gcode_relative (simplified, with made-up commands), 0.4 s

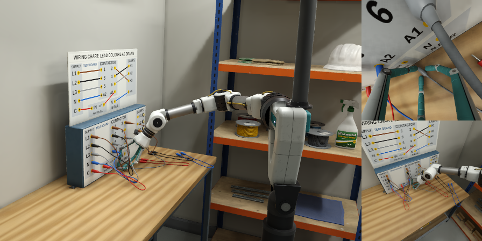R 713 -383 865, 55 14 -82, -80 -20 -57, 24, tips 0 -20 199, 16 8 199, -16 7 199. Base. Camera 269 1229 1525, 10 -97 -24, -99 -11 5

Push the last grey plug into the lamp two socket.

G91 G1 X0.4 Y-0.1 Z-0.4 A0.0 B0.0 C0.0 S12.1
M100 (index) -25.0 -14.2 -10.6
M100 (middle) 25.1 -14.5 -10.7
